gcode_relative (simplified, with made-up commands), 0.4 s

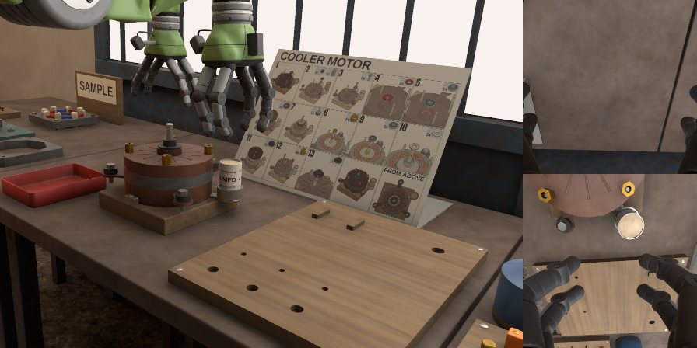R 466 -45 150, 3 -10 -99, 96 27 0, 60, tips 18 -38 146, 18 38 147, -18 38 147, -18 -37 147. L 522 357 125, 0 0 -100, -31 95 0, 126, tips 19 86 139, 18 -86 139, -18 -86 139, -18 86 139. Base. Camera 81 -681 307, 54 79 -30, 83 -55 6

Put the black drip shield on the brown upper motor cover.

T1 G91 G1 X45.4 Y-81.3 Z-20.7 A4.4 B1.6 C0.0 S59.9
